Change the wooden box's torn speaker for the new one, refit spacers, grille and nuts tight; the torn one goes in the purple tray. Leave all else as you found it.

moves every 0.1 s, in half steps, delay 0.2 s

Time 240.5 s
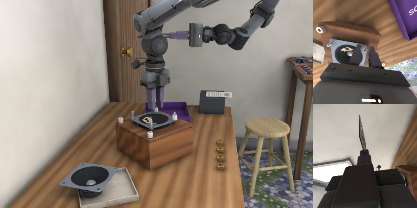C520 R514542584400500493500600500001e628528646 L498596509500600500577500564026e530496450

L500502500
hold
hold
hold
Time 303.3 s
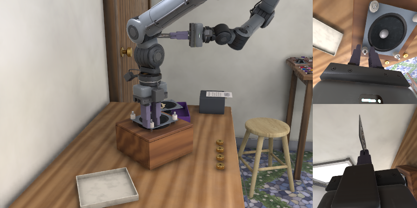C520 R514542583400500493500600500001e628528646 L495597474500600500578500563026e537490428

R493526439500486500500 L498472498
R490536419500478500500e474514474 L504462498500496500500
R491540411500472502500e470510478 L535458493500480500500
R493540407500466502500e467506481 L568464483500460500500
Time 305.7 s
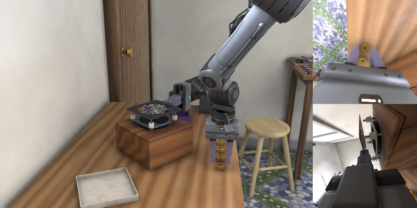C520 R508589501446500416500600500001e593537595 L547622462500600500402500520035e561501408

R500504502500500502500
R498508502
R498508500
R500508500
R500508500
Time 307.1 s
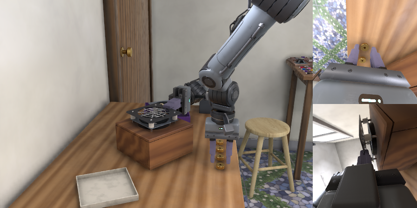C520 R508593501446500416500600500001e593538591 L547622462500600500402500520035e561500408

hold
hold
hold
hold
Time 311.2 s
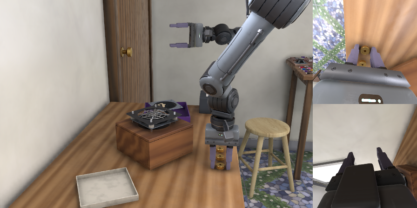C520 R514542583400500493500600500070e629528646 L547627462501600500402501520025e560503410

hold
L500496500
L500490500
L498478500
L498464500500496500500
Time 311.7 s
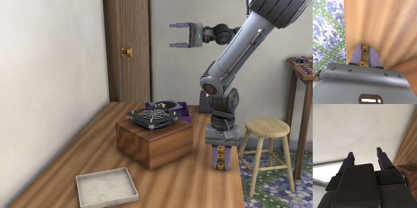C520 R514542583400500493500600500070e629528646 L547626462500600500402500520025e561503409

L500436500500482500500
L500408500500462500500e508450469
L500396500500434500500e508444469
L496394502500410500500
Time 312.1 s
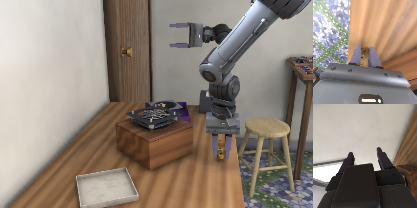C520 R514542583400500493500600500070e629528646 L547612462500600500400500505025e562495404

L484396505500400498500
L463402507500398498500
L437422515500398498500
L414448521500398498500
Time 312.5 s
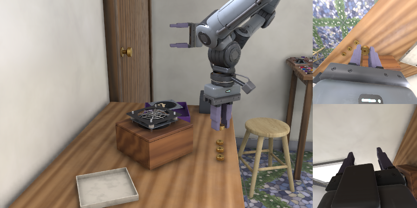C520 R514542583400500493500600500070e629528646 L543589463500600500422500438025e564486400

L400474526498400500500
L396490528498400500500e446518546
L394498528500398500500e448516550
L394500526500402500500
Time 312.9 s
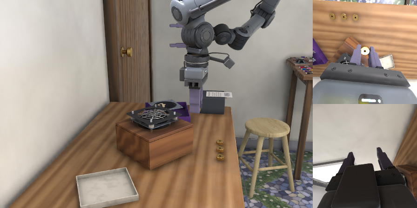C520 R514542583400500493500600500070e629528646 L522582468500600500488500401025e554488407

L398500524500418502500
R500500500 L406500523500440502500
L435508515500466500500
L467516508500484500500
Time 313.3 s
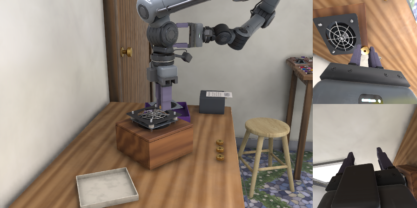C520 R514542583400500493500600500070e629528646 L500582473500600500549500413025e544492420

L488512503
hold
hold
hold
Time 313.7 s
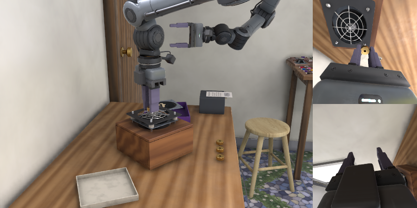C520 R514542583400500493500600500070e629528646 L495584475500600501555500416025e542494423

L500510498
L500520498
L500526498
L500528498
L500524498
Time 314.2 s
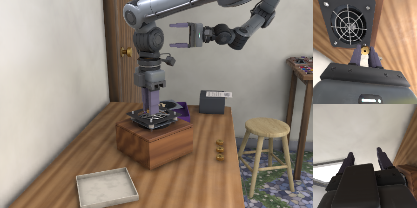C520 R514542583400500493500600500070e628528646 L495587474500600501555500416025e542495424

L500516500500500502500
L500512500
L500512500
R500500500
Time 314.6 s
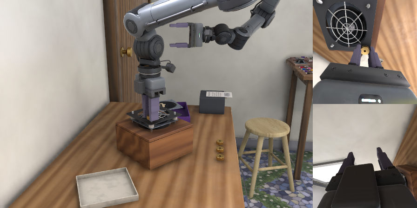C520 R514542584400500493500600500070e628528646 L495591474500600500555501416025e542497425

hold
hold
L502492498
L502480498
L498466500
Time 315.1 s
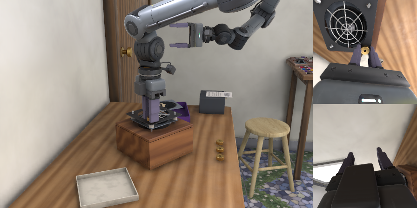C520 R514542583400500493500600500070e629528646 L495592474500600500555501416024e542497424

L492460499
L492470497
hold
hold
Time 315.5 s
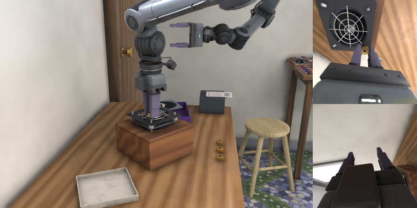C520 R514542583400500493500600500070e628528646 L495586474499600500555501416023e542495423

hold
L498498500
hold
hold
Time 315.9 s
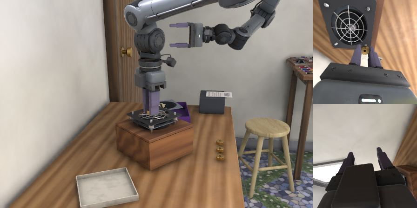C520 R514542583400500493500600500070e629528646 L495586474500600500555500416023e542495423

hold
L498498500
hold
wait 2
L502506500
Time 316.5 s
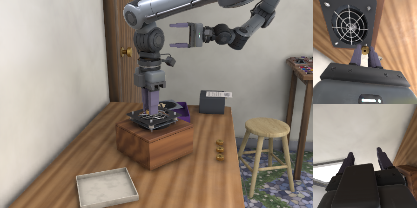C520 R514542583400500493500600500070e629528646 L495586474500600500555500416023e542495423

L502514498
L502518496
L502518496
L502518498e498500502
L500516500
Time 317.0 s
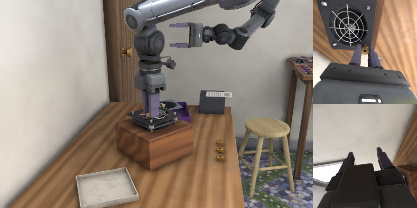C520 R514542583400500493500600500070e629528646 L495589474500600500555500416023e543496424

L498512498
L500510498
L500508498
hold
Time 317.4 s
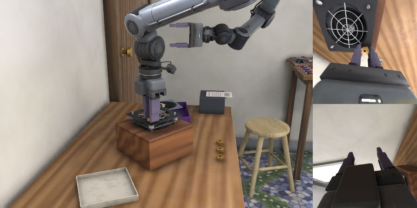C520 R514542583400500493500600500070e629528646 L495591474500600501555501416023e542496424

hold
L500496498
L500482498
L500468498
L494460500
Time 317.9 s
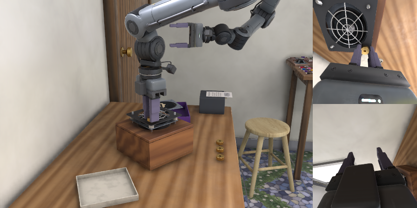C520 R514542584400500493500600500070e629528646 L496591474500600500555500416023e542496424

L492468499
hold
hold
hold
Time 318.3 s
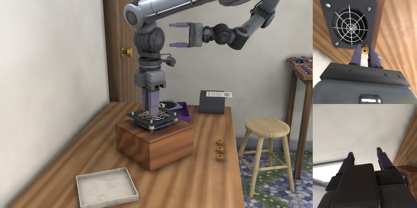C520 R514542583400500493500600500070e628528646 L495585473500600500555501416023e542494423

L498506496
L500512494
L500518494
L498520494
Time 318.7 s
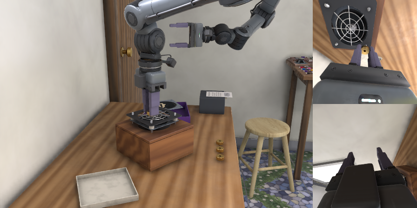C520 R514542583400500493500600500070e629528646 L495587473500600500555500416023e543494423

L500518496
L500514498
L500516500
L500520500
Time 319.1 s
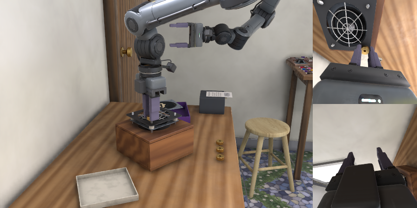C520 R514542583400500493500600500070e629528646 L495590472500600501555501416023e543495423

hold
hold
L504516502
hold
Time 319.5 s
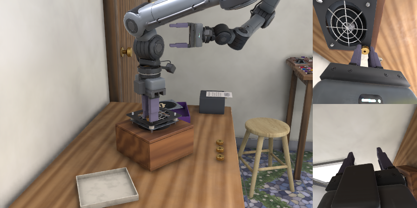C520 R514542583400500493500600500070e629528646 L495590472500600500555500416023e543496423

L504514502
L504502502
L504490502
L502476500
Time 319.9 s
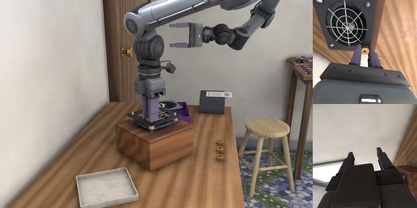C520 R514542583400500493500600500070e629528646 L495590472500600500555500416023e543496423

L498468498
L500480500
hold
hold
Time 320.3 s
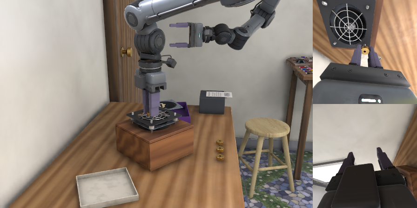C520 R514542583400500493500600500070e629528646 L495585472499600500555501416023e543494422

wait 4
L500502500
hold
hold
hold
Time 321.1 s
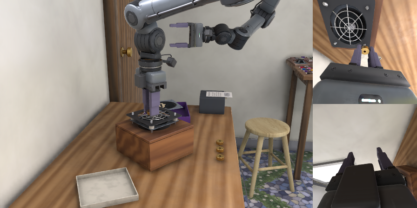C520 R514542583400500493500600500070e629528646 L495586472500600500555500416023e543494422

L500506500
L500512500
L500516502
L500518502
L500516502
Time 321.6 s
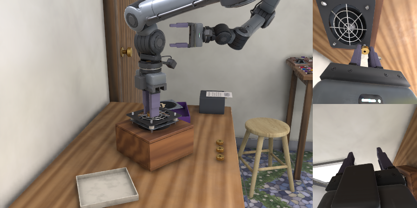C520 R514542583400500493500600500070e629528646 L495588472500600500555500416023e543495422

L500514502
L500512500
L502516500
hold
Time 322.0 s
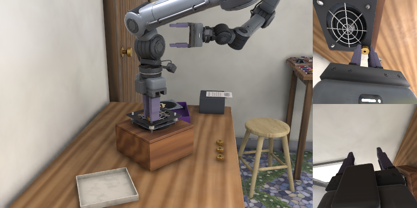C520 R514542583400500493500600500070e629528646 L495591472500600500555500416023e543497423

hold
hold
L502494500
L502480500
L502470500
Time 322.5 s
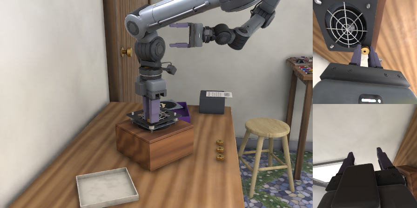C520 R514542583400500493500600500070e629528646 L495591472499600500555501416023e543497423

L500470500
L498482500
L498494500
hold
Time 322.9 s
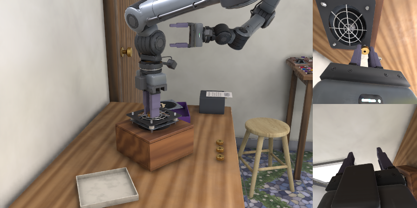C520 R514542583400500493500600500070e629528646 L495586472499600500555501416023e543495422

hold
L500500500498508504500
L500504500496518506500e498492498
L500506500493522508500
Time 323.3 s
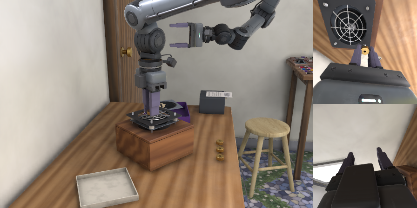C520 R514542583400500493500600500070e629528646 L495586472498600500553501415023e543494422

L500504500493522510500
L502504500493522510500
L500506500495520510500
L500504500498512506500
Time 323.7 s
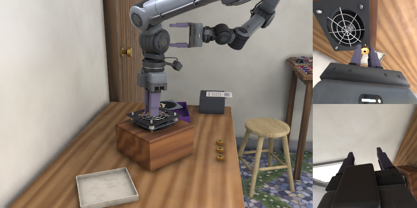C520 R514542583400500493500600500070e629528646 L496587472492600495537499407023e543494421

hold
hold
L500508502
L500516502
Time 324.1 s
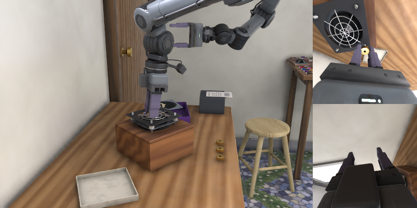C520 R514542583400500493500600500070e629528646 L495587472489599495532499405023e544494420

L500514500
L500510500
L500508500
L500508500
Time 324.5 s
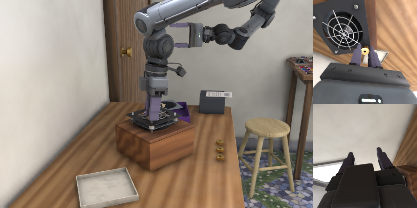C520 R514542583400500493500600500070e629528646 L495590472489599495533499405023e544495421

L500506500
hold
hold
L500500500
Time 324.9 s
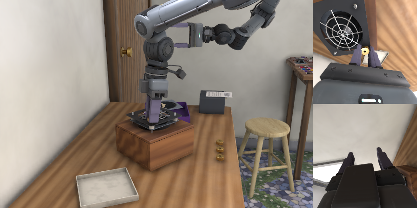C520 R514542583400500493500600500070e629528646 L495592472489599495532499405023e544495422

L500502500500500500512
hold
hold
hold
hold
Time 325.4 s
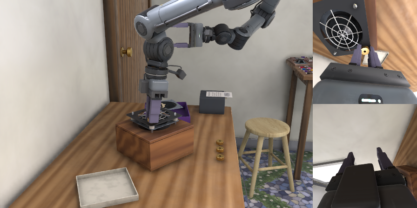C520 R514542583400500493500600500070e629528646 L495592472489599495532499405023e544496422

hold
hold
hold
L500500500502494496500
L500502500505486492500
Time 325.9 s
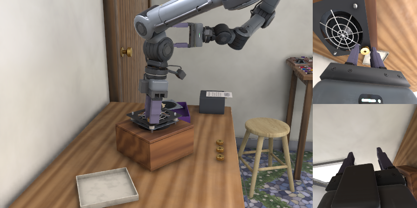C520 R514542583400500493500600500070e629528646 L495592472489599495532499405035e544496422

L500502500505480490500
L500502500507478490500
L500502500507480490500
L500500498505484492500
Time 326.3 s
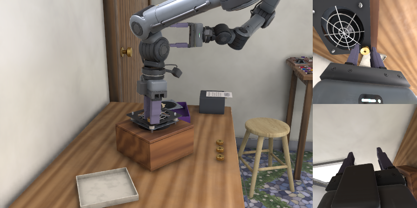C520 R514542584400500493500600500070e629528646 L495592472496600498545500411035e543496423

L500500500502490496500
hold
hold
hold
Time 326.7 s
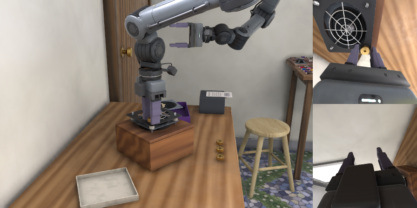C520 R514542583400500493500600500070e629528646 L495592472500600500552500415035e543497424

L500500500500484500465
L502500500500470500500
L502500500500478500500
L500500500500498500500
L498500500500524500500
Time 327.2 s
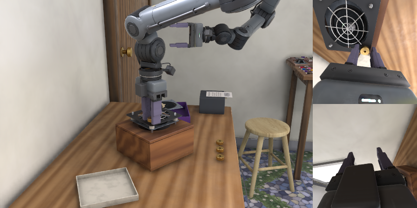C520 R514542583400500493500600500070e629528646 L496592472500600500563500423035e543497423

L498500498500548500500
L498500498500576500500e492484499
L498500498500598500500
L498500498500606500500
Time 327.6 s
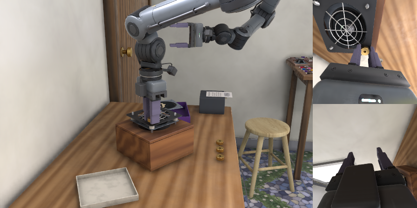C520 R514542584400500493500600500070e629528646 L496592472500600500542500409025e542496423

L498500500500608500500
L498500500500608500500
L498500500500608500500e492482503
L498500500500608500500
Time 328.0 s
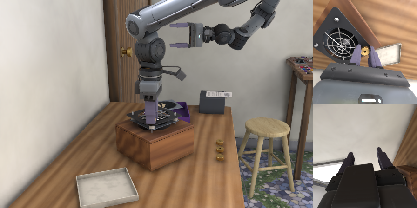C520 R514542583400500493500600500070e628528646 L496592472500600500463500407025e541493424

L500500500500608500500
L500500500500610500500
L500500500500608500500e490484505
L500500500500608500500
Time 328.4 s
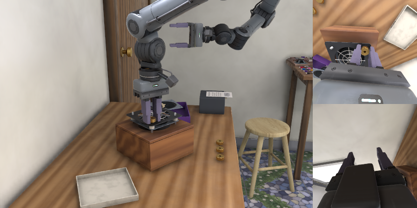C520 R514542583400500493500600500070e629528646 L496592472500600500406500465025e540490424

L500500500500608500500
L500500500500608500500
L500500500500608500500e492482505
L500500500500610500500
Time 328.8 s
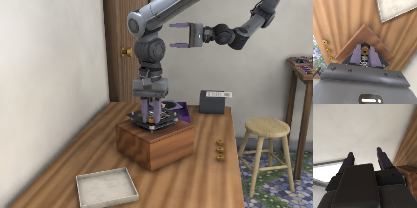C520 R514542583400500493500600500070e629528646 L495592472500600500411500546025e538486425

L500500500500610500500
L500500500500608500500
L500500500500608500500e492476505
L500500498500608500500
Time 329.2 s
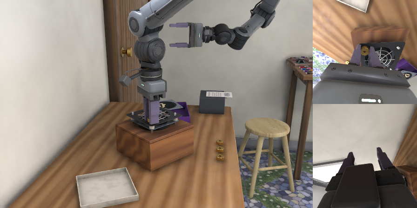C520 R514542584400500493500600500070e629528646 L495592472500600500475500597025e536483426

L500500498500608500500
L500500498500608500500
L500500498500608500500
L500500498500608500500
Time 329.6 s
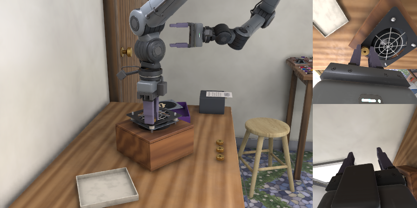C520 R514542584400500493500600500070e629528646 L495592472500600500555500584025e534478428

L500500498500608500500
L500500498500608500500
L500500498500608500500
L500500498500608500500
